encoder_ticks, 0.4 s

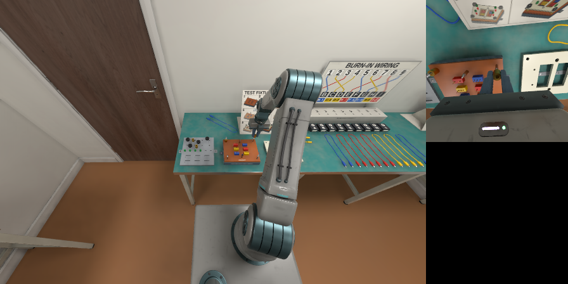R joints 15 44 3 95 -3 41 -10, 596 -125 905, 0 0 -100, -1 -100 0, 16. Torso joints 566. Base. Camera 0 149 1572, 63 -1 -78, -1 -100 0
2220,2544,2081,3127,2010,2520,1936,16,566,0,0,2048

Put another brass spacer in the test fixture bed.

2218,2578,2079,3125,2009,2489,1937,9,566,0,0,2048
